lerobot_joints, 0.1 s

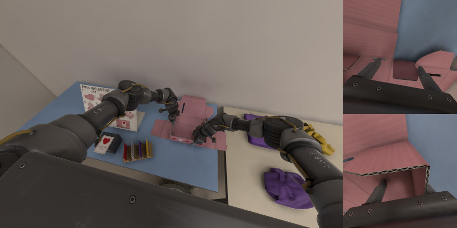R joints 66 13 -111 73 -39 -6 57, 509 -49 16, 4 34 -94, -100 3 -3, 74. L joints 72 6 -115 52 -45 -7 49, 644 113 48, 26 -8 -96, 97 -1 26, 97. Torso joints 827. Base. Camera 119 18 776, 60 14 -79, 23 -97 0
{"right_j1.pos": 66.1, "right_j2.pos": 13.4, "right_j3.pos": -111.3, "right_j4.pos": 72.7, "right_j5.pos": -39.2, "right_j6.pos": -5.6, "right_j7.pos": 57.5, "right_grip.pos": 67, "left_j1.pos": 72.1, "left_j2.pos": 5.8, "left_j3.pos": -114.8, "left_j4.pos": 51.5, "left_j5.pos": -45.4, "left_j6.pos": -7.1, "left_j7.pos": 48.6, "left_grip.pos": 88, "t1.pos": 826.6, "forward.pos": 0.0, "left.pos": 0.0, "turn_left.pos": 0.0}

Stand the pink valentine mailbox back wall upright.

{"right_j1.pos": 65.4, "right_j2.pos": 12.0, "right_j3.pos": -111.6, "right_j4.pos": 68.7, "right_j5.pos": -39.7, "right_j6.pos": -2.3, "right_j7.pos": 56.6, "right_grip.pos": 67, "left_j1.pos": 74.8, "left_j2.pos": 6.3, "left_j3.pos": -114.6, "left_j4.pos": 54.7, "left_j5.pos": -51.0, "left_j6.pos": -2.6, "left_j7.pos": 51.0, "left_grip.pos": 87, "t1.pos": 824.9, "forward.pos": -0.2, "left.pos": 0.0, "turn_left.pos": 0.0}
